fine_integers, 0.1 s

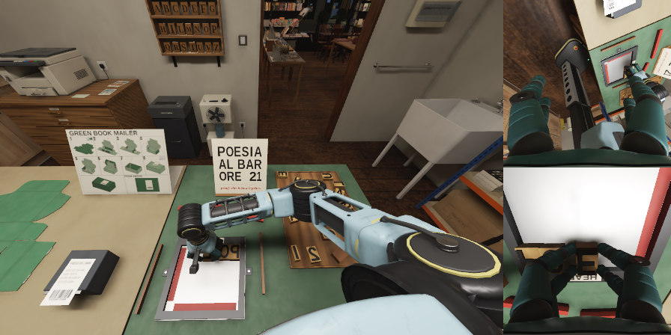R 378 16 41, -1 0 -100, 42 91 0, 27, tips 19 -22 131, 19 21 131, -19 21 131, -19 -22 131. L 245 433 349, 0 -39 -92, 72 -64 27, 112, tips 19 66 131, 19 -66 131, -19 -66 131, -19 66 131. Base. Camera 127 -32 654, 65 -30 -70, -42 -91 0
37765,1611,4128,-6664,-30638,4,2681,1858,-2166,13076,1857,2135,13093,-1857,2138,13069,-1857,-2164,13087,24510,43344,34910,25452,10782,-2221,11170,1857,6610,13105,1857,-6608,13104,-1857,-6608,13104,-1857,6612,13102,0,0,0

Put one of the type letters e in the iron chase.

38064,1514,2984,-6662,-30659,-24,1193,1858,-1357,12852,1857,839,12644,-1857,896,12676,-1857,-903,12707,24509,43349,34907,25456,10782,-2211,11170,1857,6610,13104,1857,-6608,13104,-1857,-6609,13104,-1857,6614,13101,0,-2,0
